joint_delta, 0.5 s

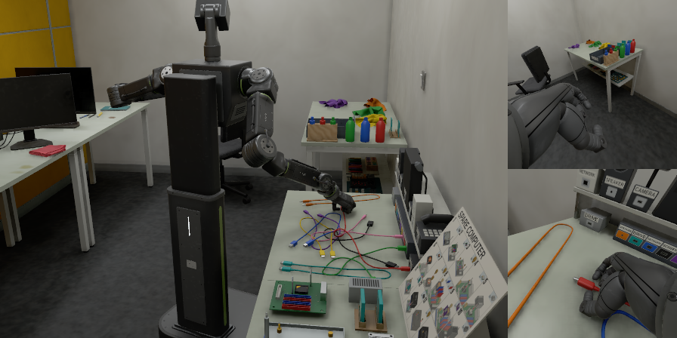R joints -53 16 33 101 32 -20 47, 173 -504 -3, 37 18 -91, 44 -90 0, 12, tips 14 22 90, 14 57 91, 6 37 62, -9 34 55, -18 33 50. L joints -29 70 21 127 71 -47 43, 423 301 262, 4 -50 -87, -100 -9 0, 20, tips 14 -17 91, 14 -62 91, 5 -36 62, -8 -34 55, -18 -33 50. Torso joints 821. Base. Camera -1662 -1147 812, 83 47 -31, 49 -87 -2

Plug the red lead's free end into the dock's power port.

R501499500499499499500493t500504500i500495500m500500500r500500499l500500500 L501501499500500500501500t500500500i500500500m500500500r500500500l501500499
